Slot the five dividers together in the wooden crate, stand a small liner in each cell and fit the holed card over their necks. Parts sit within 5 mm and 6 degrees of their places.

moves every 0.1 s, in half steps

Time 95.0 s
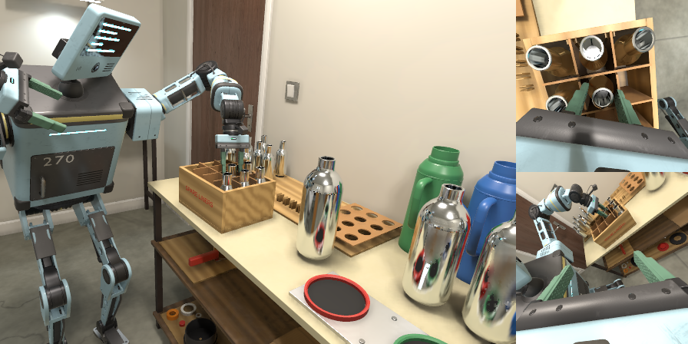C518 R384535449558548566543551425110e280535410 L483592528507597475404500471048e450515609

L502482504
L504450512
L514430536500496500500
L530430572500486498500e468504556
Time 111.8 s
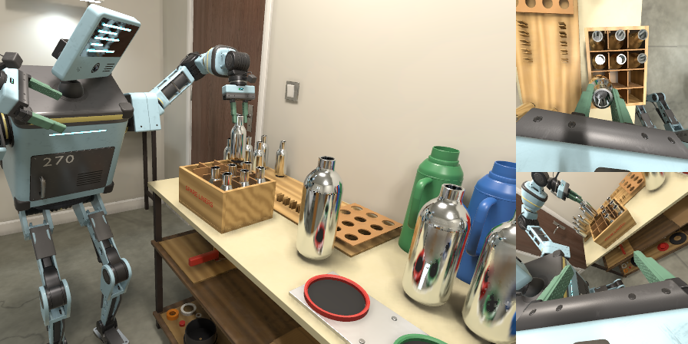C518 R384535449558548566543551425110e281536410 L486552553511596476409500459030e431508626

L494508490500502500500
hold
hold
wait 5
L498528498500500498500
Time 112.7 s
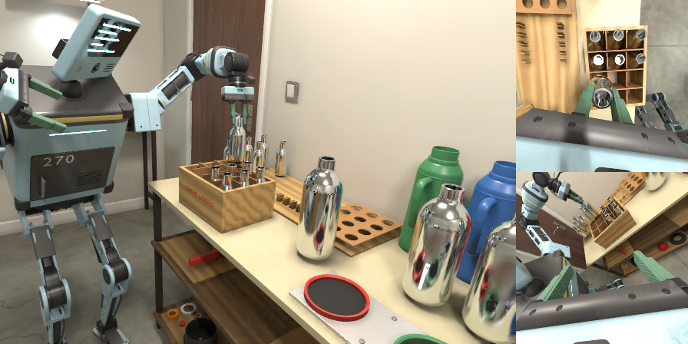C518 R384535449558548566543551425110e281536410 L486554552511596476408500460030e431508625

L498558496
L500584498502500498500e512520508
L502602500e514522508
L500610502500500500500e520528508
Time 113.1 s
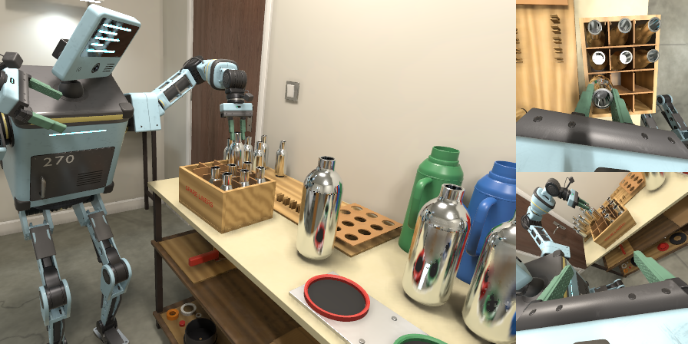C518 R384535449558548566543551425110e281536410 L485571552512597477408502460030e434512627

L500602502e520528506
L500580500
L500560500
L500534500
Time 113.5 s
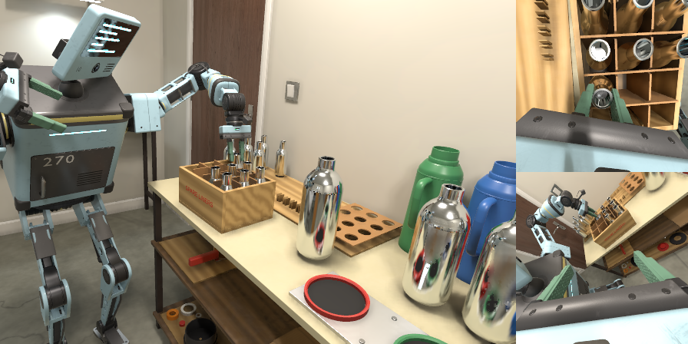C518 R384535449558548566543551425110e281536410 L485590552512596476408502460030e438517628

L500518500
L500508500
hold
hold
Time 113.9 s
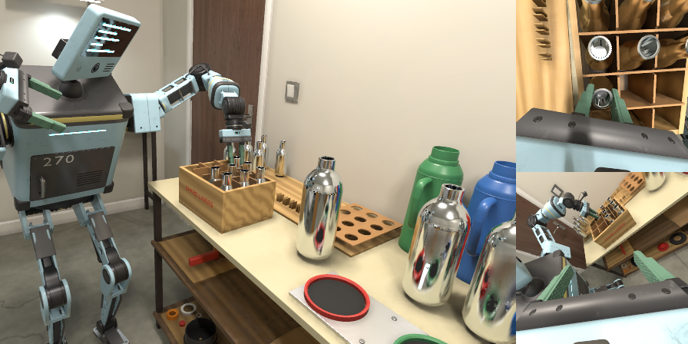C518 R384535449558548566543550425110e281535410 L485592552512596476408502460030e439518628

L498504500500500500518
hold
hold
hold
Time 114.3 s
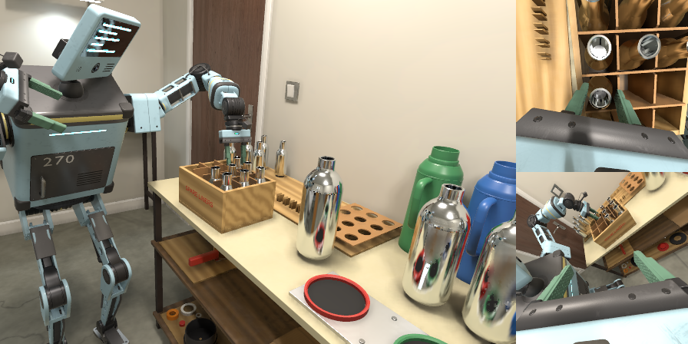C518 R384535449558548566543551425110e281536410 L485592552512596476408502460048e439518628

L502480504
L504448510
L510426528500490500500
L522422554498474498500e452470520
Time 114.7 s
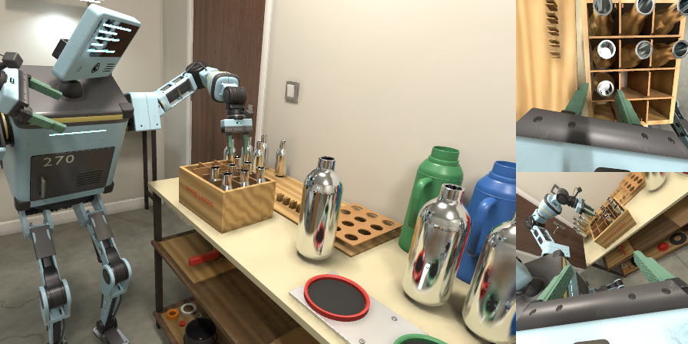C518 R384535449558548566543551425110e281536410 L487581556514596477411502455048e435516630

L534434578498462496500e444470522
L540452592498456496500e448478522
L546466598498452496500e454482520
L548472598498452496500e462484512
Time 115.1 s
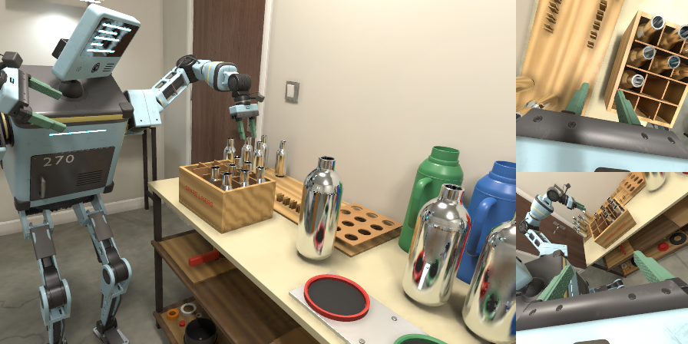C518 R384535449558548566543551425110e281535410 L496570577524595481431503427048e424511635

L550476598498452494500e470486508
L550480598498452494500e478488502
L554484600498450494500e488490498
L556492596498450496500e500494494
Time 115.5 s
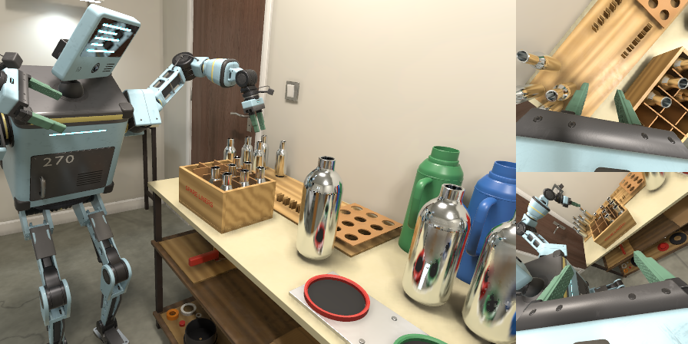C518 R384535449558548566543551425110e281536410 L508566598534594490463504407048e419509636

L560496596498450496500e510496490
L560500594498452494500e518500488
L562506592498452494500e528506488
L564512590498452494500e538512486
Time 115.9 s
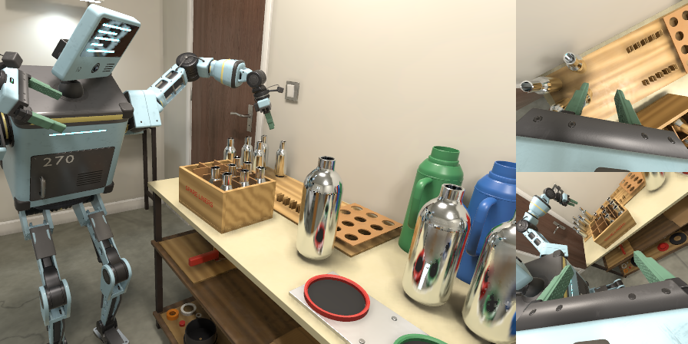C518 R384535449558548566543550425110e281536410 L519566617538592500494502400048e423509634

L566520588498452494500e548518482
L566526584498452494500e554526480
L560536574498460496500e554534482
L546550554500474496500
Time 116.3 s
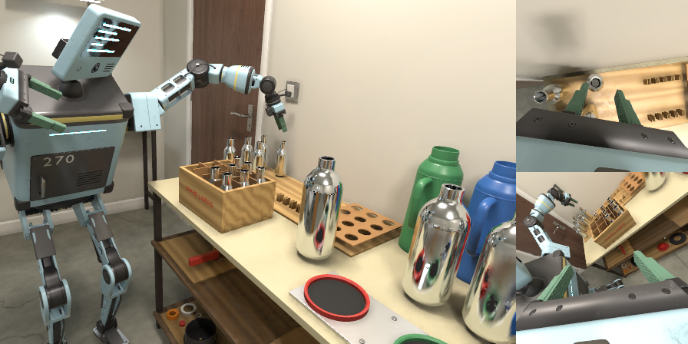C518 R384535449558548566543551425110e281535410 L533571635540591512528500404048e434515630

L528544532500488498500
L512524512
hold
hold
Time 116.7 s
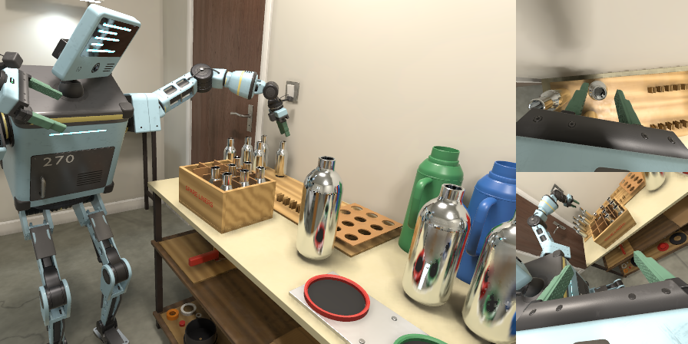C518 R384535449558548566543551425110e281535410 L537577639540591514533500406048e438519630

hold
L500500500
L500504500
L500526500500498500500
L500552498
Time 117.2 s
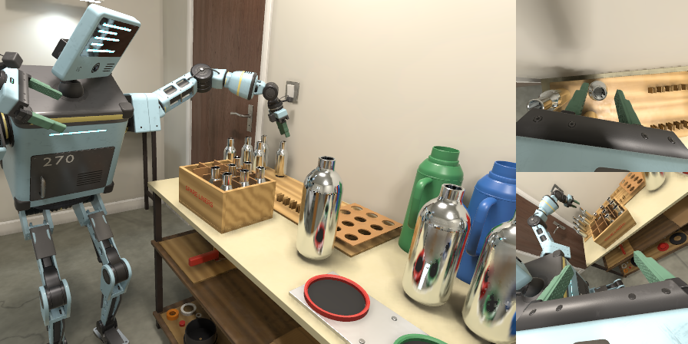C518 R384535449558548566543551425110e281535410 L537579639540591514534500406048e438520630

L500564498
L500556500
L500536500
L500516500500500500472
